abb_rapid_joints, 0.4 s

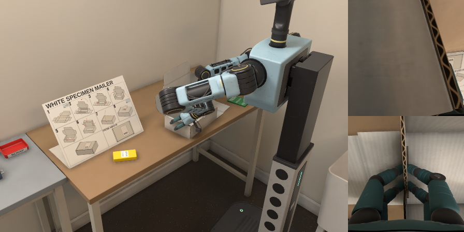R joints 54 26 -80 88 64 -86 -28, 422 -79 19, -12 -1 -99, 2 100 -1, 0, tips 19 -7 131, 19 8 130, -19 6 129, -19 -8 129. L joints 69 40 -119 119 7 -81 14, 442 155 42, 71 13 -70, -1 99 16, 6, tips 18 14 127, 19 -9 127, -19 -4 124, -19 17 129. Torso joints 800. Base. Camera -428 1284 991, 52 -67 -53, -78 -62 1
T_ROB_R: MoveAbsJ [54.3,25.8,-79.8,87.6,64.4,-86.3,-28.5], vmax, fine, tool0;
T_ROB_R: g_MoveTo 0.0;
T_ROB_R: Set_thumb [18.9,-6.5,130.6];
T_ROB_R: Set_index [18.6,7.6,130.4];
T_ROB_R: Set_middle [-18.6,5.7,129.3];
T_ROB_R: Set_ring [-18.6,-8.1,129.4];
T_ROB_L: MoveAbsJ [69.5,39.5,-119.5,119.0,6.7,-80.7,14.4], vmax, fine, tool0;
T_ROB_L: g_MoveTo 6.5;
T_ROB_L: Set_thumb [18.4,13.6,127.4];
T_ROB_L: Set_index [18.6,-9.0,126.7];
T_ROB_L: Set_middle [-18.6,-3.8,123.8];
T_ROB_L: Set_ring [-18.6,16.5,129.0];
Set_torso [799.8];
Set_base [0.0,0.0,0.0];

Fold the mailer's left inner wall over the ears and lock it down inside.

T_ROB_R: MoveAbsJ [53.9,25.1,-79.9,85.6,65.2,-86.0,-29.7], vmax, fine, tool0;
T_ROB_R: Set_thumb [18.8,2.6,126.5];
T_ROB_R: Set_index [18.6,-6.1,124.0];
T_ROB_R: Set_middle [-18.6,-6.3,124.1];
T_ROB_R: Set_ring [-18.6,5.9,124.4];
T_ROB_L: MoveAbsJ [69.9,39.7,-119.5,119.1,7.2,-80.3,13.5], vmax, fine, tool0;
T_ROB_L: g_MoveTo 0.0;
T_ROB_L: Set_thumb [18.4,-0.3,121.4];
T_ROB_L: Set_index [18.6,7.0,118.5];
T_ROB_L: Set_middle [-18.6,13.3,112.4];
T_ROB_L: Set_ring [-18.6,-14.3,110.8];
Set_base [0.1,0.2,0.0];
